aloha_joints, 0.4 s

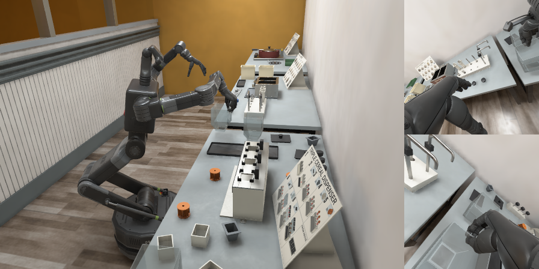R joints 109 -5 -88 68 68 -95 91, 569 98 180, -13 4 -99, 93 -34 -14, 0, tips 16 42 124, 23 54 125, 6 52 125, -10 43 56, -22 42 51. L joints 33 95 19 113 96 -92 24, 390 431 344, 0 0 -100, -100 0 0, 96, tips 15 12 123, 21 -106 124, 4 -106 125, -13 -107 122, -28 -104 102. Torso joints 168. Base. Camera 240 -1766 831, 7 91 -40, 99 -10 -4
[0.577, 1.661, 0.337, 1.965, 1.683, -1.613, 0.423, 1.00, 0.015, 0.012, 0.123, 0.021, -0.106, 0.124, 0.004, -0.106, 0.125, -0.013, -0.107, 0.122, -0.028, -0.104, 0.102, 1.896, -0.086, -1.533, 1.185, 1.182, -1.663, 1.582, 0.00, 0.016, 0.042, 0.124, 0.023, 0.054, 0.125, 0.006, 0.052, 0.125, -0.010, 0.043, 0.056, -0.022, 0.042, 0.051, 0.168, 0.000, 0.000, 0.000]

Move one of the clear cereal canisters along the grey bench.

[0.577, 1.660, 0.337, 1.966, 1.683, -1.614, 0.423, 1.00, 0.015, 0.012, 0.123, 0.021, -0.106, 0.124, 0.004, -0.106, 0.125, -0.013, -0.107, 0.122, -0.028, -0.104, 0.102, 1.889, -0.057, -1.533, 1.241, 1.161, -1.626, 1.551, 0.00, 0.022, 0.088, 0.092, 0.018, 0.029, 0.111, 0.004, 0.031, 0.111, -0.010, 0.043, 0.056, -0.021, 0.042, 0.051, 0.169, 0.000, 0.000, 0.000]
